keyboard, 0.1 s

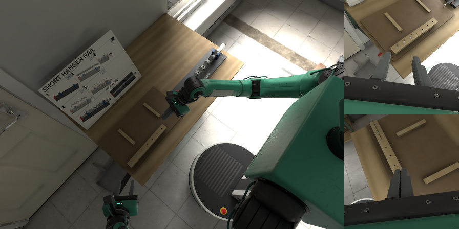R -32 877 311, -61 70 -38, -52 1 85, 1. L -173 808 12, -4 68 73, 100 0 5, 40. Base. Camera 1006, 0 94 35, 100 0 0

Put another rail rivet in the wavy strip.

R> d14 w18 e1 x1
